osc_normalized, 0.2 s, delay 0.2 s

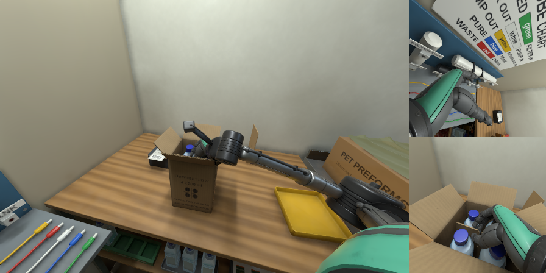R 513 -180 196, 41 37 -83, 81 -57 15, 13, tips 15 33 124, 24 60 125, 6 61 125, -10 40 71, -22 39 59. L 248 481 343, 75 -66 -7, -58 -70 43, 96, tips 15 12 123, 21 -106 124, 4 -106 125, -13 -107 122, -28 -104 102. Base. Head -25 22. Camera 130 -38 497, 80 -39 -46, -42 -91 4

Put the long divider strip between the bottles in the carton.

[-0.001, 0.000, 0.222, 0.000, 0.000, 0.000, 0.74, 0.000, 0.000, 0.000, 0.000, 0.000, 0.000, 0.000, 0.000, 0.000, 0.000, -0.002, -0.028, 0.000, 0.000, 0.000, 0.000, 0.000, 0.000, 0.000, 0.000, 0.000, -1.00, 0.000, 0.000, 0.000, 0.000, 0.000, 0.000, 0.000, 0.000, 0.000, 0.000, 0.000, 0.000, 0.000, 0.000, 0.000, 0.000, 0.000, 0.000, 0.000, 0.000]
